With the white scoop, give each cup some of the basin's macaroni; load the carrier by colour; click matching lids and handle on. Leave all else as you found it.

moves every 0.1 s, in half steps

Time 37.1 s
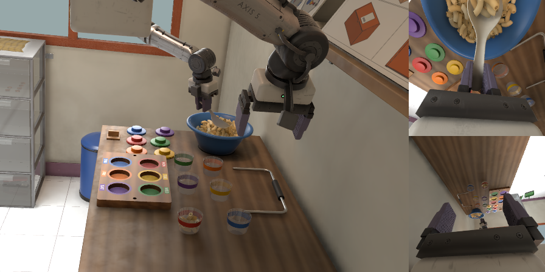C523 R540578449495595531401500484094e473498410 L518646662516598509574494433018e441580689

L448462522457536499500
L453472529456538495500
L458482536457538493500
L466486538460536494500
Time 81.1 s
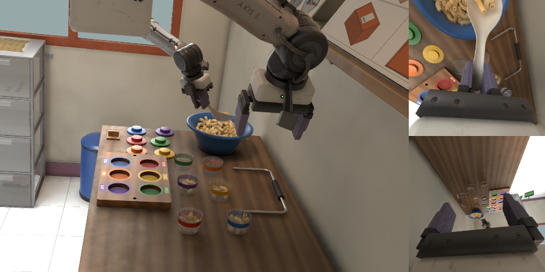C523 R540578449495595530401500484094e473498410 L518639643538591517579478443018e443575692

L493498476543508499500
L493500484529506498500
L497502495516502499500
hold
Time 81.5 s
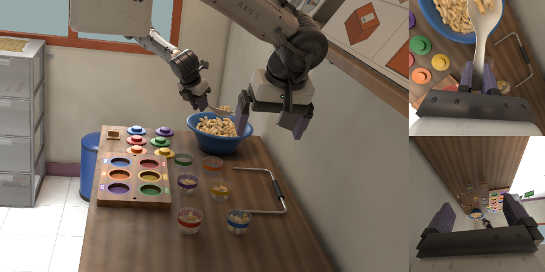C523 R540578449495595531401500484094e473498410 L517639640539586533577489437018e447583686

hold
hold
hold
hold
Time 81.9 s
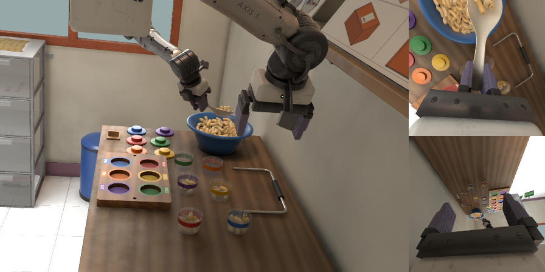C523 R540578449495595531401500484094e473498410 L517639640539586533577489437018e447583686

L482502490496506501500
L462504478491510502500
L438506465487516503500
L425506456483520503500e460480514
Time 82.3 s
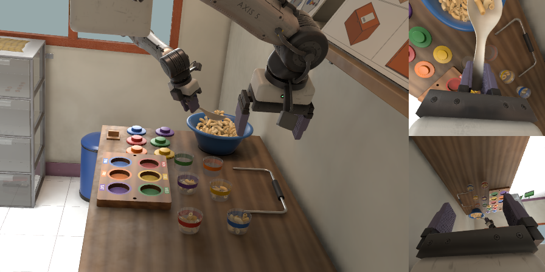C523 R540578449495595531401500484094e473498410 L507640634540589523571485432018e442581688

L418508452483522503500e460478516
L420510453483522505500e463480513
R500500500 L426514454480520506500
L433516460480518506500
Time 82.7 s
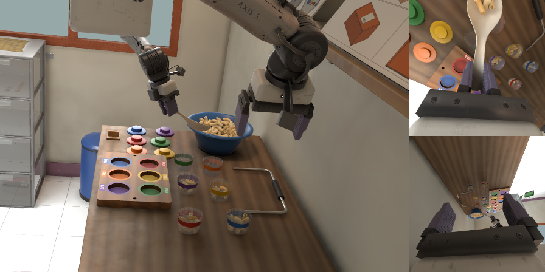C523 R540578449495595531401500484094e473498410 L490642624539592504561477424018e434577690

L443520462482516507500
L450524463482516507500
L458526465482514507500
L463526470482512507500
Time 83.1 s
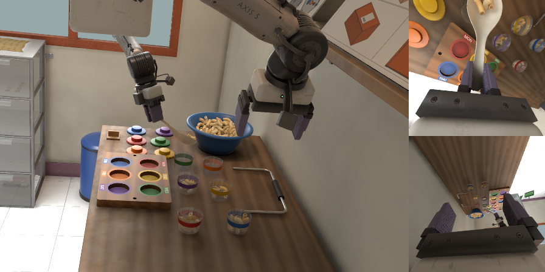C523 R540578449495595531401500484094e473498410 L481647618535593490554471421018e429575690

L472522476487508505500
L481516482491506504500
L490508490495504503500
hold
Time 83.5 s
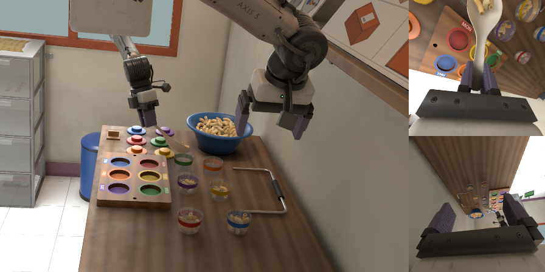C523 R540578449495595531401500484094e473498410 L476650613531593481551467421018e428576690

hold
hold
L500500500
hold
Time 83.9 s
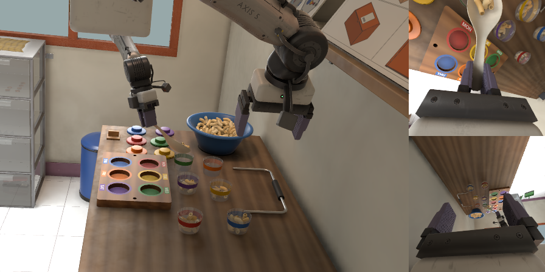C523 R540578449495595531401500484094e473498410 L476650614531593481551467421018e428576690

L501502504495500503500
L506504511486500507500
L512504521477500512500
L515500528472500515500
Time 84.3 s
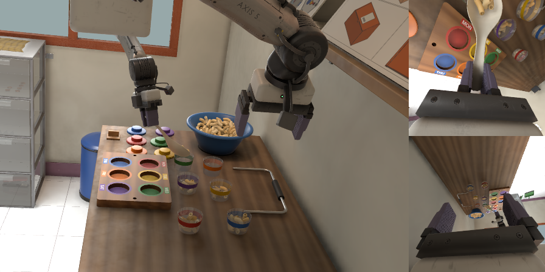C523 R540578449495595531401500484094e473498410 L478651616525592470553461425018e430572693

L516494532468500516500
L517486534466500517500e541440537
L519482535468500518500e546442534
L518486532472500515500e538454524
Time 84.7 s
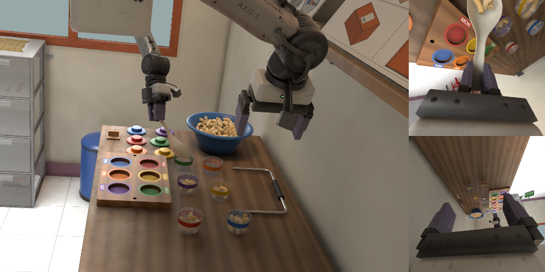C523 R540578449495595531401500484094e473498410 L482648624514585448559451435018e438560700

L513492527477500514500
L511492525479498512500
L513494525479498512500
L513496525477500512500e500496502
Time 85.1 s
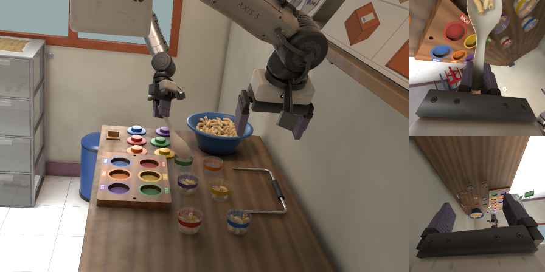C523 R540578449495595531401500484094e473498410 L485647630507576436564447444018e443554703

L513496525477500512500e491508496
L516498530472500515500e491514494
L521500539466500517500
L526500544461500519500
